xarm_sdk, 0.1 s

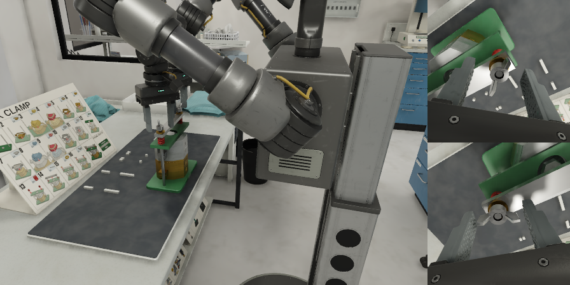R 437 -85 1048, 0 0 -100, 18 98 0, 56. L 427 77 1048, 0 0 -100, 66 75 0, 56. Base. Camera 46 827 1386, 26 -87 -43, -96 -28 0
right.set_servo_cartesian([437.2, -85.1, 1048.0, 179.9, 0.1, 169.8])
right.set_gripper_position(430)
left.set_servo_cartesian([427.0, 77.5, 1047.8, 179.9, 0.0, 138.5])
left.set_gripper_position(429)
base.move(0.0, 0.0, 0.0)

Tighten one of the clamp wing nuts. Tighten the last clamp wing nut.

right.set_servo_cartesian([436.5, -85.5, 1047.8, 179.9, 0.1, 165.8])
right.set_gripper_position(121)
left.set_servo_cartesian([426.9, 77.5, 1047.7, 179.9, 0.0, 134.5])
left.set_gripper_position(120)
